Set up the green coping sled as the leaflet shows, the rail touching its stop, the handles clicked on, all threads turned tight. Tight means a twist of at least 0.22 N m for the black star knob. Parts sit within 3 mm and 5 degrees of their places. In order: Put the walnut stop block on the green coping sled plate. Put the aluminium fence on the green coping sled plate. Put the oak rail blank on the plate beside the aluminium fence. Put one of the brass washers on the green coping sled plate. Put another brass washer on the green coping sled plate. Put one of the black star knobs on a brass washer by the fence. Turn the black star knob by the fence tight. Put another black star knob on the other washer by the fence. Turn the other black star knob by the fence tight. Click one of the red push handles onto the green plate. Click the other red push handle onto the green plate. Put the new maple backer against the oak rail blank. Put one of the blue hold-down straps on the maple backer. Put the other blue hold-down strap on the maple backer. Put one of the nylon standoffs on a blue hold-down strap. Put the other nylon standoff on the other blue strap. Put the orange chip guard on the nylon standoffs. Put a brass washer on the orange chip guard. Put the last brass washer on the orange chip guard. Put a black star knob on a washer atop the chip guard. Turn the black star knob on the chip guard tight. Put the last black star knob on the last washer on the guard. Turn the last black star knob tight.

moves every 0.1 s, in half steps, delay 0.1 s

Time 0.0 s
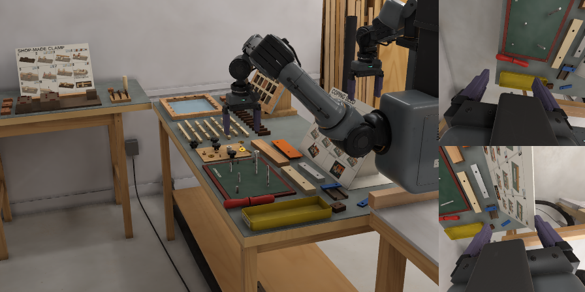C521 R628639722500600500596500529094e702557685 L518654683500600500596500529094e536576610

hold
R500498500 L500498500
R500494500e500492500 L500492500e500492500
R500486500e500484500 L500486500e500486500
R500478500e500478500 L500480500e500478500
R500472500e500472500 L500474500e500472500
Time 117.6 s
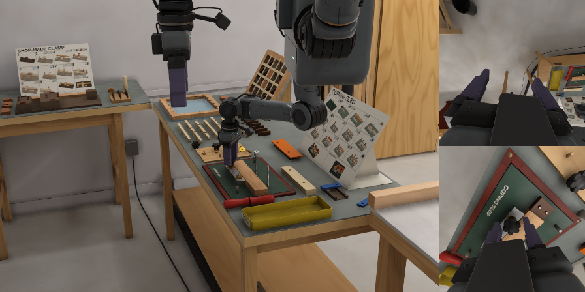C521 R509706739500600500524500597047e572639682 L482573509500600500497500600094e558494506

R499498502500406500460
R501500498500442500460
R500500500498480499460
R500502500498496499500
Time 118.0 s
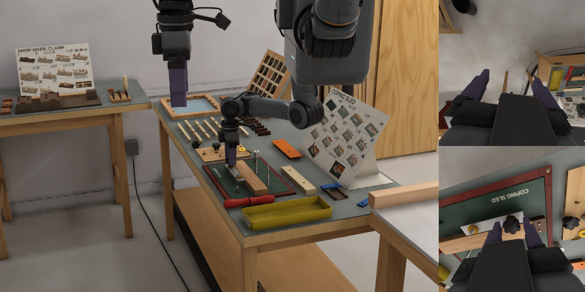C521 R509705739500600500477500597047e570639684 L482573509500600500497500600094e558494506

hold
R502500501500502500465
hold
hold
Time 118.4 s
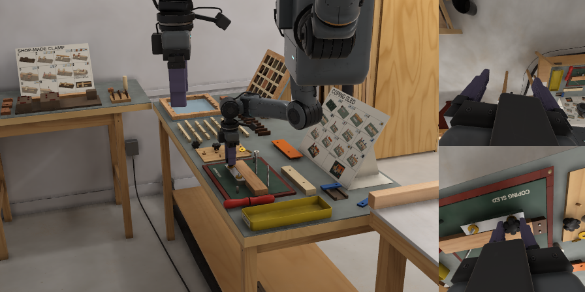C521 R509706739500600500477500597034e570639684 L482573509500600500497500600094e558494506

hold
R502500501502544501500
R502500501502590501500
R502500501500604500500
R502500501500606500500
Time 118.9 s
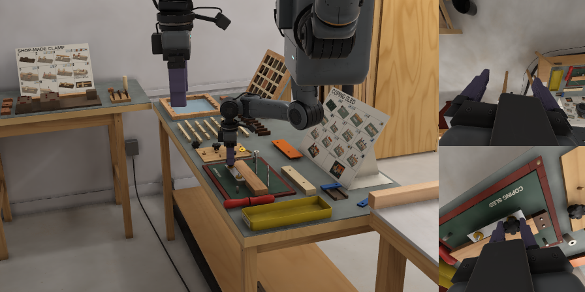C521 R509706739500600500520500598034e571639681 L482573509500600500497500600094e558494506

R502500501502606501500
R502498501502604501500
R502498501500604500500
R502498501500606500500
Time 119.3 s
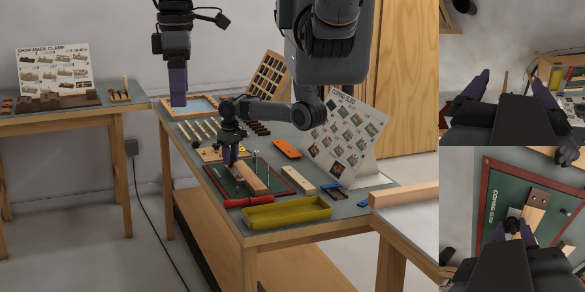C521 R509706739500600500585500553034e573638678 L482573509500600500497500600094e558494506

R502498501500606500500
R502498501500604500500
R500498500500604500500
R500498500502604501500
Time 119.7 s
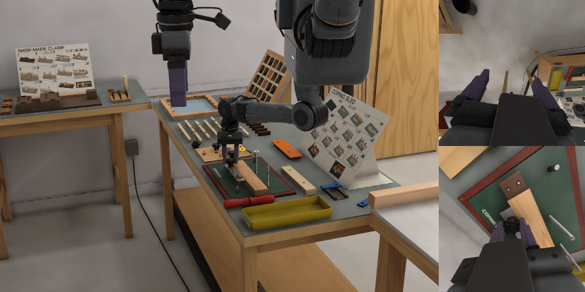C521 R509706739500600500597500475034e573638677 L482573509500600500497500600094e558494506

R500498500502604501500
R500498500502604501500
R500498500502602501500
R500498500502602501500
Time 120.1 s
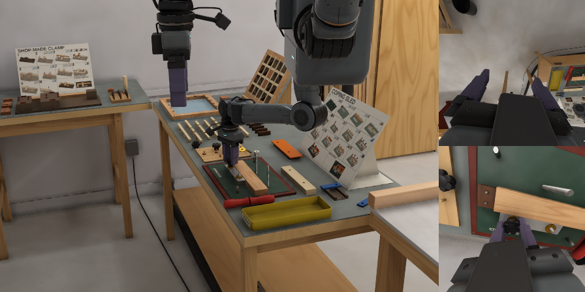C521 R509706739500600500549500413034e572638677 L482573509500600500497500600094e558494506

R500498500502604501500e495502504
R500498500502604501500
R499498502502604501500
R499498502502604501500
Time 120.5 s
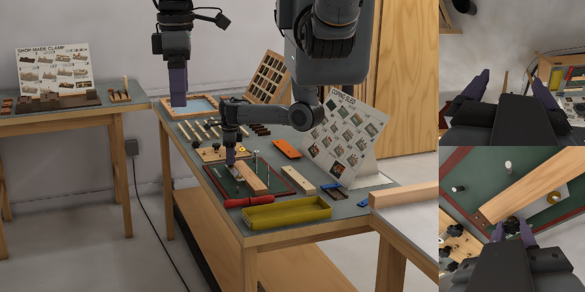C521 R509706739500600500471500404034e569639679 L482573509500600500497500600094e558495506

R501498503502604501500
R501498503502604501500e482502508
R501498503502604501500
R501498503502602501500
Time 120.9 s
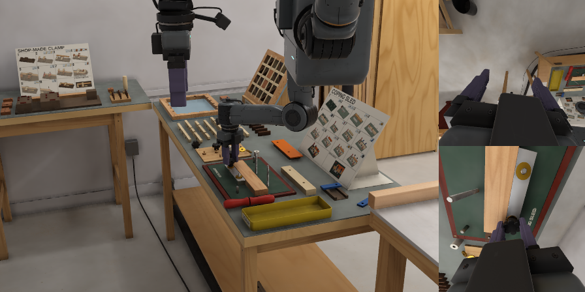C521 R509706739500600500411500455034e564640680 L482573509500600500497500600094e558495506

R501498503502602501500
R501498503502594501513e473498499
R501498503502558501500
R501498503502522501500
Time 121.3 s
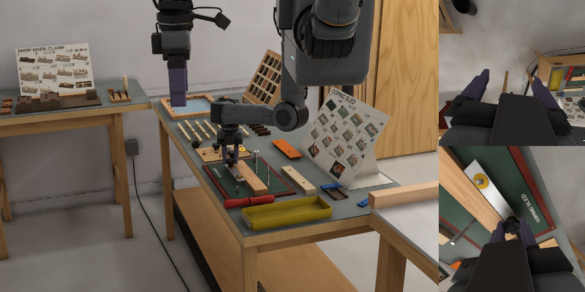C521 R509706739500600500403500524034e557640680 L482573509500600500497500600094e558495506

hold
hold
hold
hold
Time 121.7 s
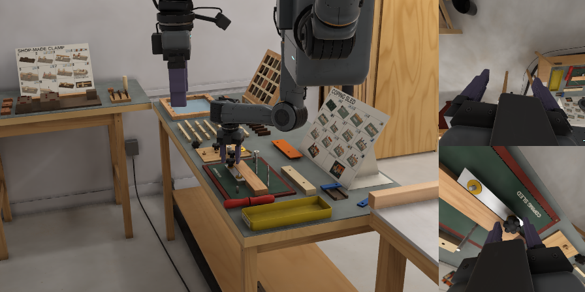C521 R509706739500600500404500529047e557639680 L482573509500600500497500600094e558495506

R500500500501456498500
R500500500501410498500
R503500499498396499500
R498498499498396499500
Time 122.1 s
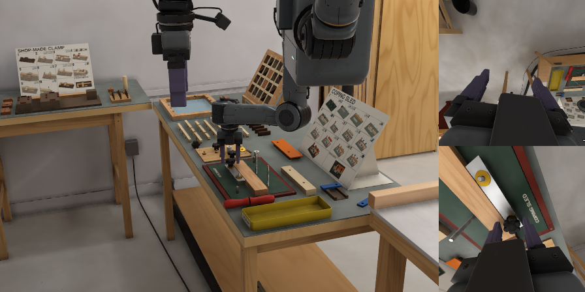C521 R509706739501600500401501486047e564640681 L482573509500600500497500600094e558495506

R500498500500396500500
R500500500499396502500
R500500500499396502500
R500500500500398500500
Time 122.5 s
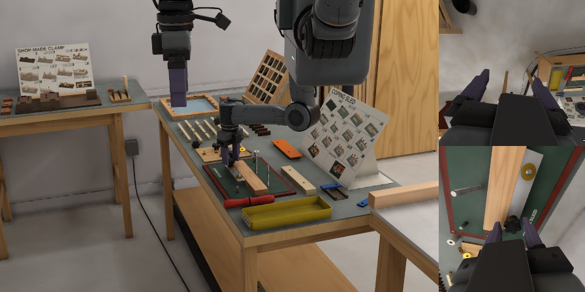C521 R509706739501600500442500418047e569639680 L482573509500600500497500600094e558495506

R500500500500398500500
R500500500500396500500
R500498500499396502500
R500498500499396502500
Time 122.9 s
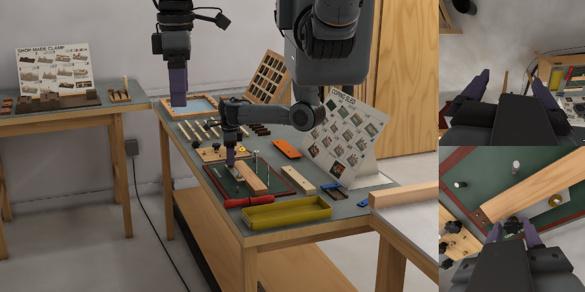C521 R509706739501600500519500402047e572638678 L482573509500600500497500600094e558495506

R500500500500398500500
R500502500500398500500
R500500500500396500500
R498500499500396500500
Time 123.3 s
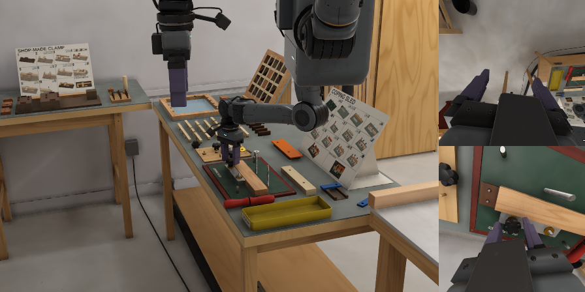C521 R509706739500600500584500445047e574638677 L482573509500600500497500600094e558495506

R500500500500396500500
R500500500498396499500
R500500500498396499500
R499500502500398500500
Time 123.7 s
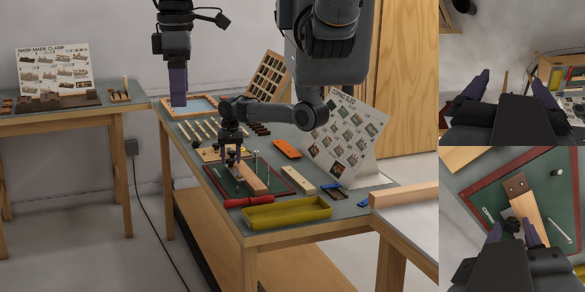C521 R509706739500600500597500523047e573638677 L482573509500600500497500600094e558495506

R500500500500398500500
R500500500500396500500
R500500500500396500500e488502521
R500500500498398499500
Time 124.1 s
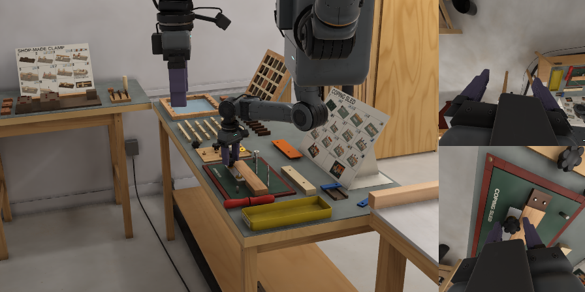C521 R509706739500600501551500586047e572639680 L482573509500600500497500600094e558495506

R499498502498398499500
R500500500498406499460
R500500500500442500460
R500500500500480500460
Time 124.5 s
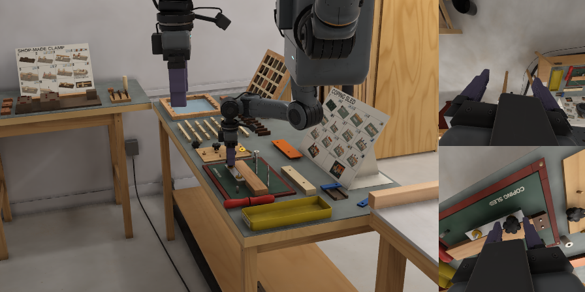C521 R509705739500600500481500598047e570639685 L482573509500600500497500600094e558495506

hold
R498500499500500500463
hold
hold
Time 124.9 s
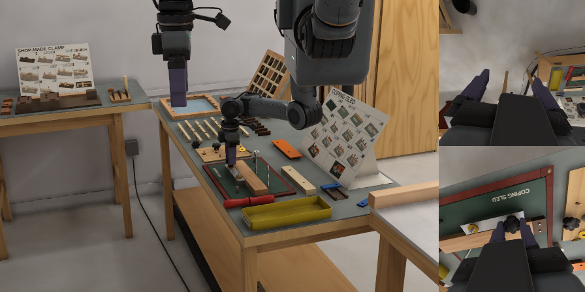C521 R509705739500600500477500597034e570639684 L482573509500600500497500600094e558495506

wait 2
R499500502500544500500
R499500502500588500500
R499500502502602501500
R499500502502602501500
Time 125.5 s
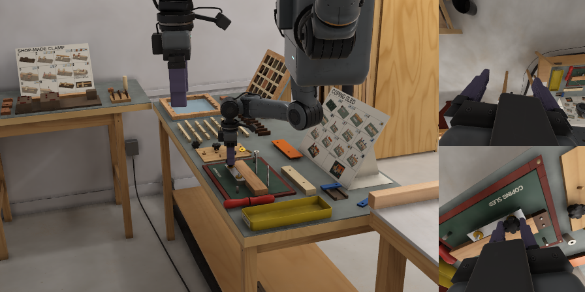C521 R509706739500600500519500598034e571639681 L482573509500600500497500600094e558495506

R499500502502602501500
R499500502502602501500
R499500502502600501500
R499500502502600501500
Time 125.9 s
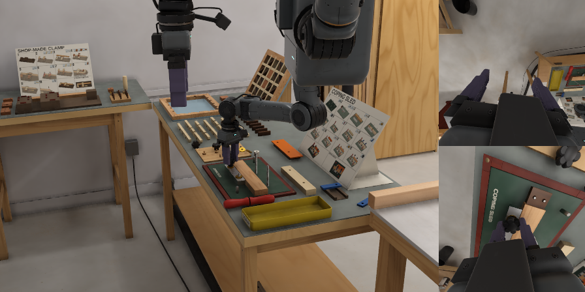C521 R509706739500600500583500555034e573638678 L482573509500600500497500600094e558495506

R501500503502600501500
R501500503502600501500
R501500503502602501500
R501500503502602501500
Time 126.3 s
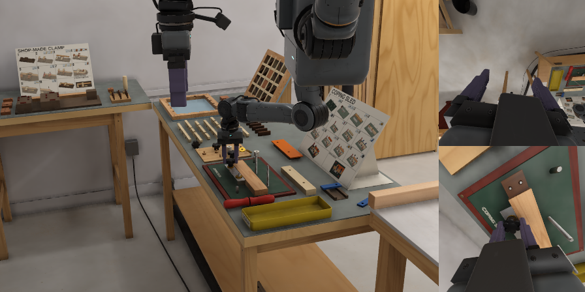C521 R509706739500600500598500481034e573638677 L482573509500600500497500600094e558495506

R501500503502602501500
R502500501502600501500
R503500502502600501500
R503500502502602501500
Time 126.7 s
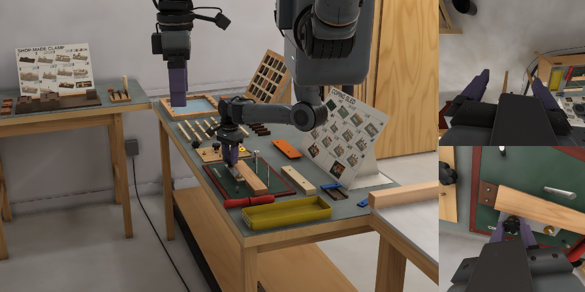C521 R509706739500600500556500417034e572638677 L482573509500600500497500600094e558495506

R503500502502602501500
R504500500502600501500
R504500500502600501500e494500503
R504500500501602498500
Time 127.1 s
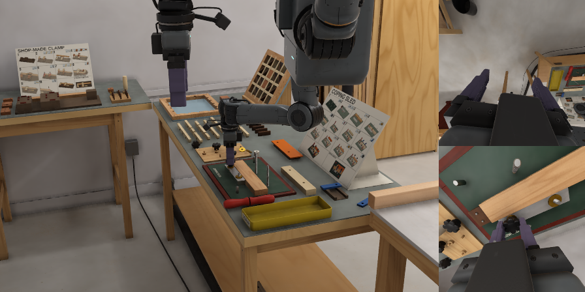C521 R508706739500600500481500402034e569639678 L482573509500600500497500600094e558495506

R503500499501602498500
R503498499500602500500
R503498499500600500500
R503498499500600500500
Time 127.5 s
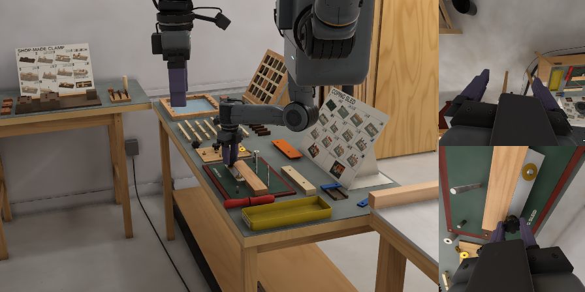C521 R509706739500600500417500444034e564639680 L482573509500600500497500600094e558495506

R503498499500600500500e474500506
R503498499500592500513
R501498498500558500500
R501498498500520500500e502500501
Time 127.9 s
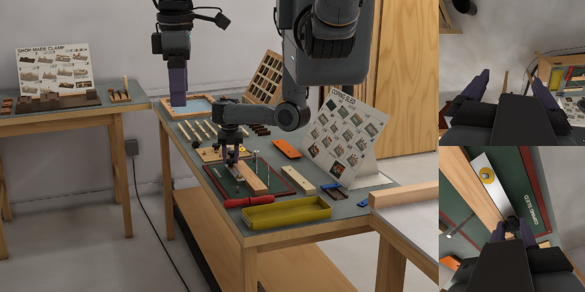C521 R509706739500600500401500511034e557639680 L482573509500600500497500600094e558495506

R501498498500504500500
R502500501
hold
hold
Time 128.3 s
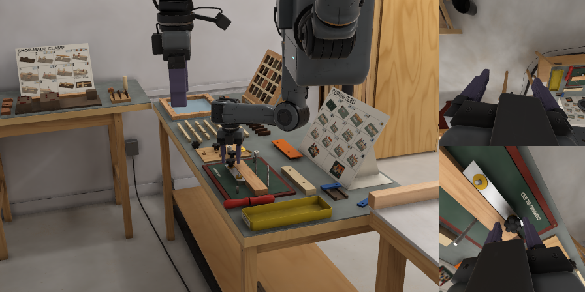C521 R509705739500600500401500516047e559639681 L482573509500600500497500600094e558495506

hold
hold
R500500500500452500500
R500500500500406500500
R502500501500392500500
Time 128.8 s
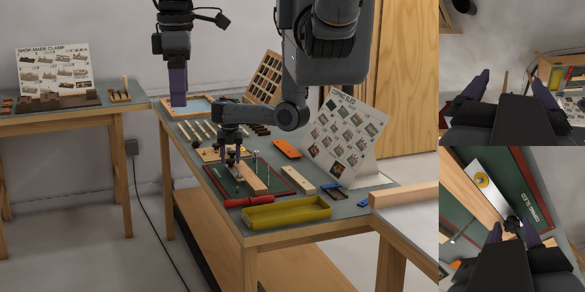C521 R509706739500600500400500491047e562639681 L482573509500600500497500600094e558495506

R498498499500392500500
R498500499500392500500
R502500501500392500500
R500500500500394500500
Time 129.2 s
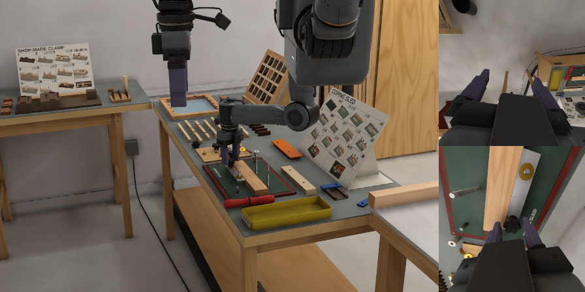C521 R509706739501600500441500419047e569639680 L482573509500600500497500600094e558495506

R500500500499394502500
R500500500499392502500
R500500500500392500500
R500498500500394500500
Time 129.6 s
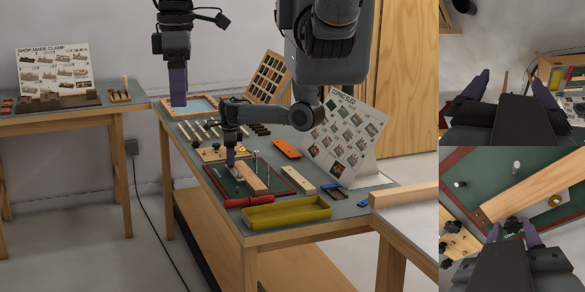C521 R509706739500600500520500402047e572638678 L482573509500600500497500600094e558495506

R499498502500394500500
R500500500500392500500
R500500500500392500500
R500500500498392499500
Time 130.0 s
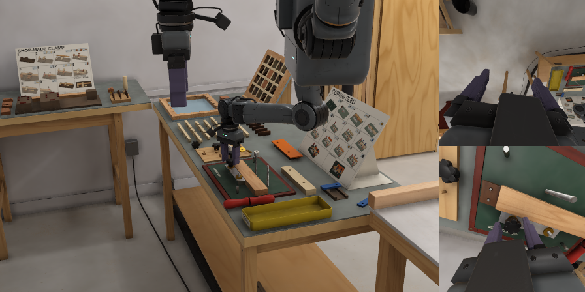C521 R509706739500600501586500449047e574638677 L482573509500600500497500600094e558495506

R500500500498392499500
R499500502499392502500
R500500500500394500500
R500500500500396500500
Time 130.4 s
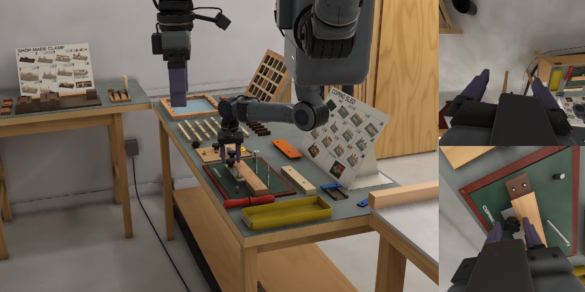C521 R509706739500600500595500530047e574638678 L482573509500600500497500600094e558495506

R502500501498402499460e489504515
R498500499498440499460
R500500500500478500460
hold
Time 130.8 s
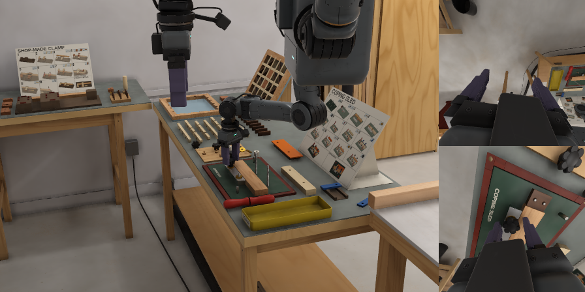C521 R509705739500600500563500577047e572638680 L482573509500600500497500600094e558494506

R500500500
R499498502500500500465
hold
hold
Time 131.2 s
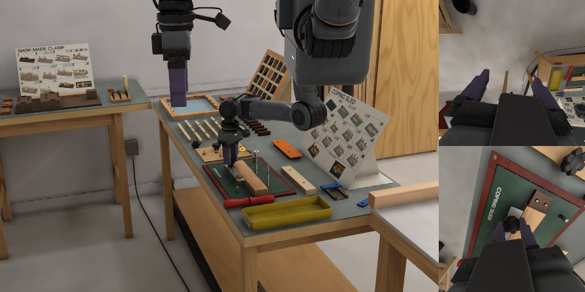C521 R509706739500600500562500578034e572638680 L482573509500600500497500600094e558495506

hold
R499498502500544500500
R499498502500588500500
R501498503500602500500
R501498503500602500500
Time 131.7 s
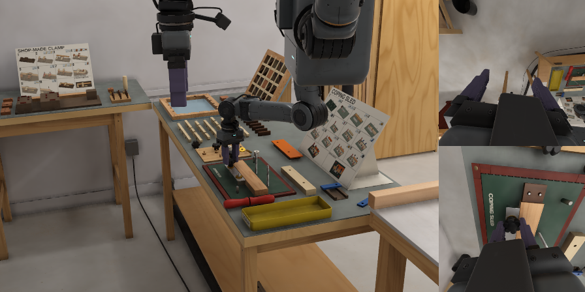C521 R509706739500600500593500536034e573638678 L482573509500600500497500600094e558494506

R501498503500600500500
R501498503502600501500
R501498503502600501500
R501498503502602501500
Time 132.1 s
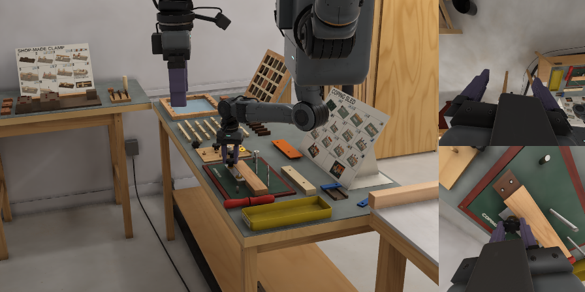C521 R509706739500600500592500460034e573638677 L482573509500600500497500600094e558494506

R501498503502600501500
R501498503502600501500
R501498503502600501500
R502498501502600501500
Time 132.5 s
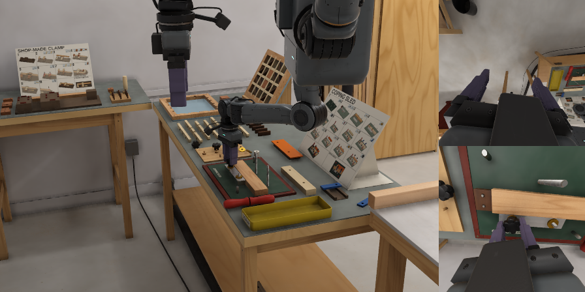C521 R509706739500600500537499407034e572638678 L482573509500600500497500600094e558494506

R502498501502600501500
R502498501502602501500e495502504
R502498501502604501500
R502498501502598501500
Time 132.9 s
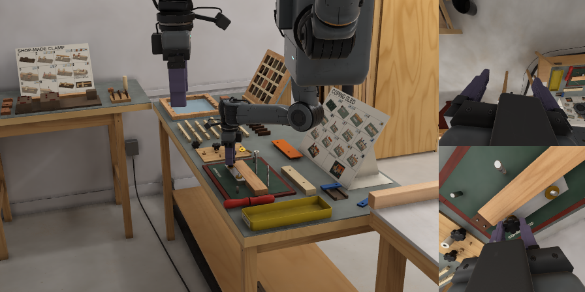C521 R509706739500600500462500407034e569639678 L482573509500600500497500600094e558495506

R502498501500562500500
hold
hold
R501498503501504498513
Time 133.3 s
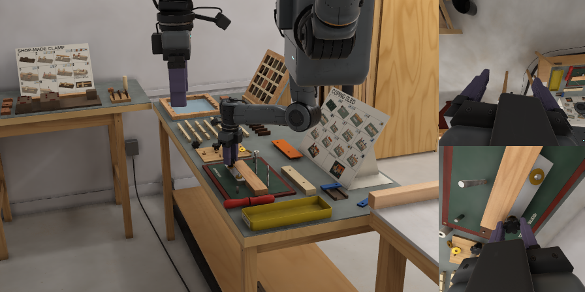C521 R509706739500600500440500420035e568639679 L482573509500600500497500600094e558495506

hold
hold
hold
hold
